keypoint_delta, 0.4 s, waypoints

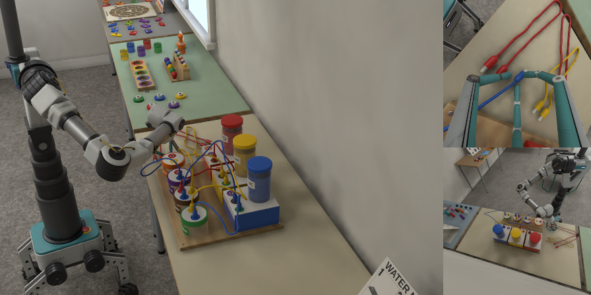R -265 1207 1850, 3 90 44, 90 -22 39, 30, tips 0 -21 199, 20 12 199, -18 10 199. Base. Camera 1224, -2 54 84, 100 3 0

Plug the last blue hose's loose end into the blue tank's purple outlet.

R499507503519489521486495506t500507498i491494497m509495497 B500500500
